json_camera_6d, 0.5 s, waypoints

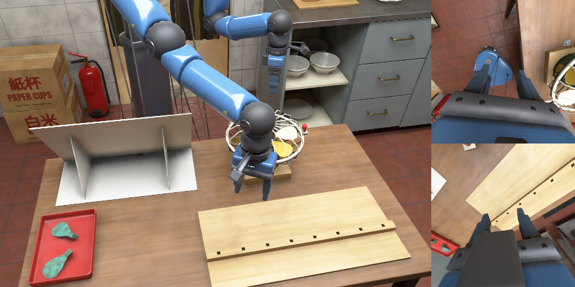R 90 115 966, 1 74 67, 94 22 -26, 60. L 204 -206 1354, 2 76 65, -24 63 -74, 60. Base. Camera 901, -1 -75 -67
{"right": {"position": [0.090, 0.115, 0.966], "rotation": [0.346, -0.632, 0.693, 0.938, 0.224, -0.263], "gripper": 0.060}, "left": {"position": [0.204, -0.206, 1.354], "rotation": [0.972, 0.138, -0.192, -0.236, 0.631, -0.739], "gripper": 0.060}, "base": [0.000, 0.000, 0.000]}

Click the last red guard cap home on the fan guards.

{"right": {"position": [0.090, 0.115, 0.966], "rotation": [0.346, -0.633, 0.693, 0.938, 0.224, -0.264], "gripper": 0.060}, "left": {"position": [0.207, -0.202, 1.362], "rotation": [0.977, 0.133, -0.167, -0.213, 0.650, -0.729], "gripper": 0.060}, "base": [0.000, 0.000, 0.000]}
